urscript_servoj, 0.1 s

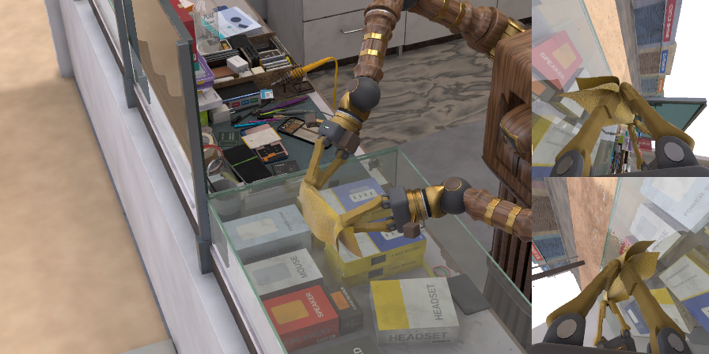R joints 126 13 50 88 -102 -25 -10, 639 2 245, 69 38 -61, -65 -4 -76, 2. L joints 94 49 83 112 -165 -46 -2, 629 151 243, 93 -28 -24, 26 2 97, 2. Torso joints 320. Camera 1174 1350 1365, -24 -76 -61, -94 34 -5
servoj([2.2077, 0.2251, 0.8652, 1.5365, -1.7778, -0.4379, -0.1707]) # right
rq_move(250) # right
servoj([1.6458, 0.8489, 1.4542, 1.9510, -2.8733, -0.8068, -0.0291]) # left
rq_move(251) # left
set_torso([0.320])

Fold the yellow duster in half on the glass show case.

servoj([2.1689, 0.2042, 0.8623, 1.4695, -1.7435, -0.4209, -0.2251]) # right
rq_move(255) # right
servoj([1.5818, 0.8265, 1.5089, 1.8869, -2.8802, -0.7762, -0.0705]) # left
rq_move(255) # left
set_torso([0.319])
